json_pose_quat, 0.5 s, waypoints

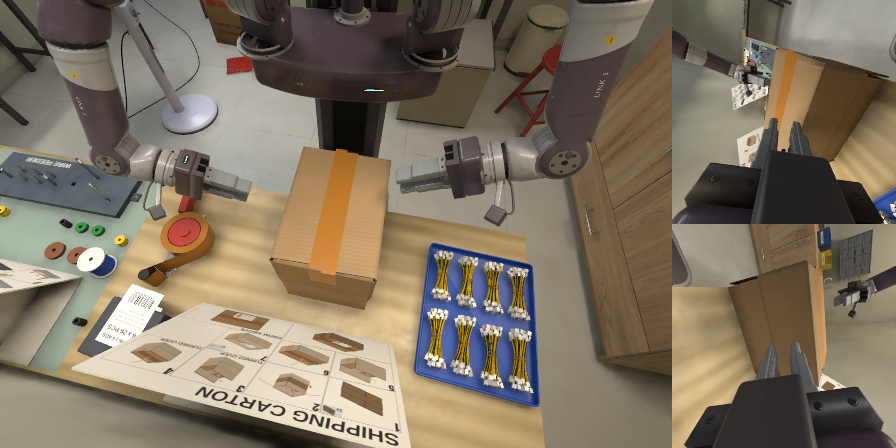R 414 -170 174, -4 91 -41, 1 42 91, 20. L 404 141 243, 2 -90 -43, -1 43 -90, 19. Base. Camera 744 65 680, -48 -7 -88, -12 99 -1
{"right": {"position": [0.414, -0.170, 0.174], "rotation": [0.020, 0.006, -0.841, -0.541], "gripper": 0.020}, "left": {"position": [0.404, 0.141, 0.243], "rotation": [0.005, -0.008, 0.845, -0.534], "gripper": 0.019}, "base": [0.000, 0.000, 0.000]}

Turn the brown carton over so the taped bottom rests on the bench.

{"right": {"position": [0.413, -0.169, 0.175]}, "left": {"position": [0.404, 0.142, 0.243]}, "base": [0.032, 0.073, -0.077]}
